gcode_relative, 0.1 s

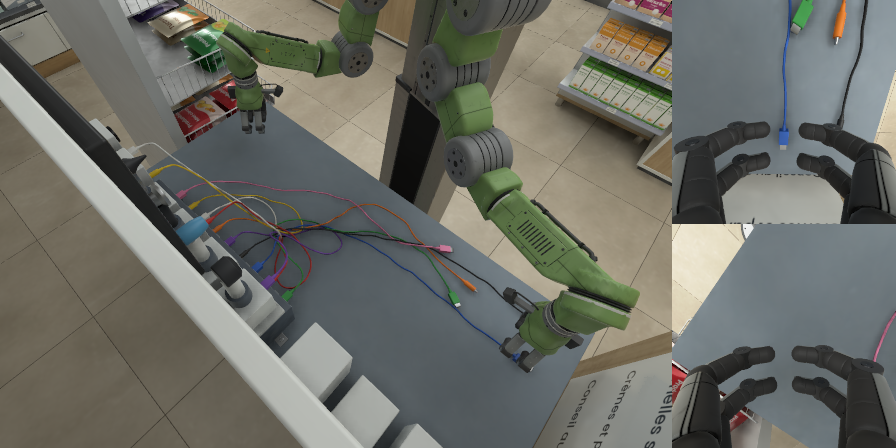R 350 -240 72, 0 -1 -100, 50 86 0, 15, tips 19 -16 130, 18 16 130, -18 16 131, -18 -16 131. L 162 600 80, 0 0 -100, -97 -26 0, 27, tips 18 22 130, 18 -22 130, -18 -22 130, -18 22 130. Base. Camera 574 551 821, -28 -44 -85, -85 53 1

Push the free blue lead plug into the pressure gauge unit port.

T1 G91 G1 X0.0 Y0.0 Z0.0 A0.0 B0.0 C0.0 S15.3
T2 G91 G1 X-0.8 Y0.7 Z-5.0
